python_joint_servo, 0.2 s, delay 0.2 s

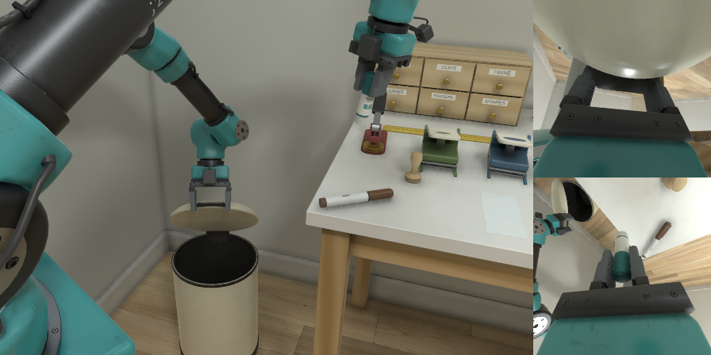R joints -14 51 76 -12 59 23, 724 -112 936, -5 15 -99, -4 -99 -15, 24. L joints 12 80 64 -4 54 41, 650 276 548, -32 -34 -88, 73 -68 0, 76. Camera -6 -573 1192, 63 62 -47, 71 -71 1
right.servo_j([-0.241, 0.891, 1.329, -0.211, 1.032, 0.401])
right.gripper.move(0.024)
left.servo_j([0.215, 1.396, 1.119, -0.068, 0.950, 0.710])
left.gripper.move(0.076)

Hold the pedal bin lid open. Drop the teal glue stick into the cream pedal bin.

right.servo_j([-0.327, 0.938, 1.407, -0.116, 0.890, 0.461])
right.gripper.move(0.001)
left.servo_j([0.261, 1.479, 0.704, 0.001, 1.365, 0.630])
left.gripper.move(0.067)
